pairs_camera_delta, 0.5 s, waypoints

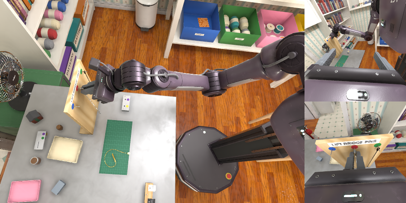R -226 -40 607, -84 15 53, 6 -93 37, 7. L 322 315 337, -39 -75 52, 87 -12 49, 110. Base. Camera 882, 9 -36 -93

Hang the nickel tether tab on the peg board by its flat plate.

R: position x=-2 y=-1 z=-1 grip=-7 | L: position x=+0 y=+0 z=+0 | base forward=+0 left=+0 turn_left=+0.0
